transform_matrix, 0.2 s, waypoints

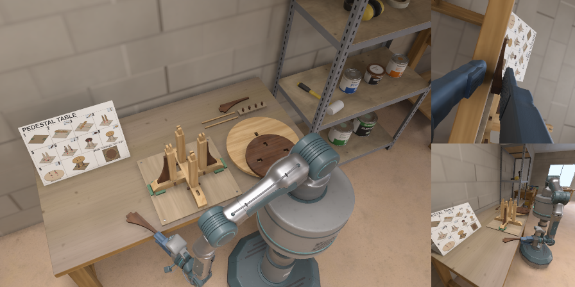R 217 556 753, 93 37 1, -1 1 100, 26. Base. Camera -467 656 2247, 54 -29 -79, -44 -90 2
matrix: -0.366 -0.013 0.930 0.217 0.930 0.008 0.366 0.556 -0.012 1.000 0.010 0.753; gripper: 0.026
base: 0.000 0.000 0.000

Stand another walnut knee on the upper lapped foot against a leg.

matrix: -0.368 -0.013 0.930 0.220 0.930 0.008 0.368 0.557 -0.012 1.000 0.009 0.752
